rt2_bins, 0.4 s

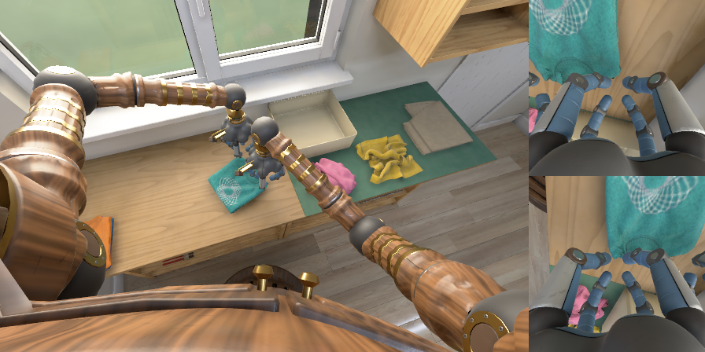R 536 78 936, 0 0 -100, 100 2 0, 37, tips 0 -28 179, 28 0 178, 0 28 179, -28 0 179. L 657 199 936, 0 0 -100, -2 100 0, 35, tips 0 28 179, 28 0 179, 0 -27 179, -28 0 179. Base. Camera 101 13 1765, 46 7 -88, 15 -99 0

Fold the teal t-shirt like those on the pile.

0 129 133 101 128 128 128 207 128 128 128 128 128 128 128 128 128 128 128 128 122 124 102 128 128 128 208 128 128 128 128 128 128 128 128 128 128 128 128 128 128 128
